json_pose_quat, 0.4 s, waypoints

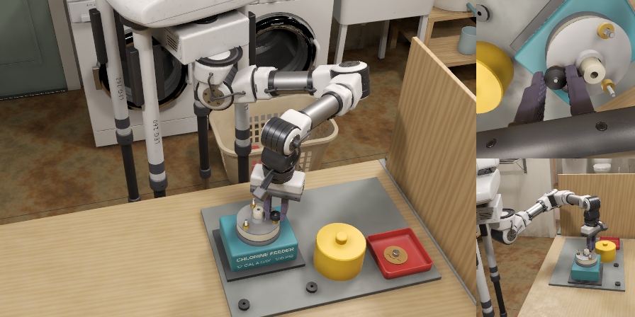R 662 -105 149, 0 -1 -100, -75 -66 1, 24. Base. Camera 1411 -679 1110, -64 41 -65, 54 84 0
{"arm": {"position": [0.662, -0.105, 0.149], "rotation": [0.004, 0.912, -0.409, 0.000], "gripper": 0.024}, "base": [0.000, 0.000, 0.000]}

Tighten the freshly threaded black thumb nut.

{"arm": {"position": [0.662, -0.104, 0.150], "rotation": [0.003, 0.646, -0.763, 0.001], "gripper": 0.010}}
